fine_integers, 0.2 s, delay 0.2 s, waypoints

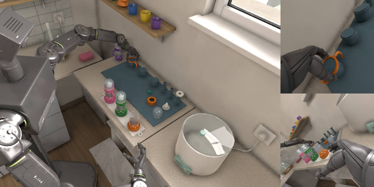R 498 -46 91, -64 76 -13, 76 65 0, 76, tips 13 -5 105, 18 83 105, 3 84 105, -10 84 102, -24 84 88. L 445 702 65, 0 0 -100, -97 -26 0, 55, tips 13 -4 105, 21 -72 106, 5 -72 106, -8 -33 55, -18 -33 50. Base. Camera 516 -572 1028, 0 70 -72, 100 5 5
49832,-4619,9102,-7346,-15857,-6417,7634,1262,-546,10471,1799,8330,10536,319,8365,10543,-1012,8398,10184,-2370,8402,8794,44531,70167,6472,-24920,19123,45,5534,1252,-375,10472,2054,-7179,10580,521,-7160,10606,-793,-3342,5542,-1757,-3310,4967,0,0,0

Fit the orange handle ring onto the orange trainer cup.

49810,-4610,9077,-7345,-15856,-6418,7618,1271,-573,10486,1795,8327,10537,325,8418,10532,-1007,8370,10178,-2357,8432,8770,44579,69168,11472,-24872,19239,93,4034,1364,-2280,10370,1891,-6546,10524,517,-6417,10386,-793,-3392,5292,-1758,-3310,4767,12,-14,-12
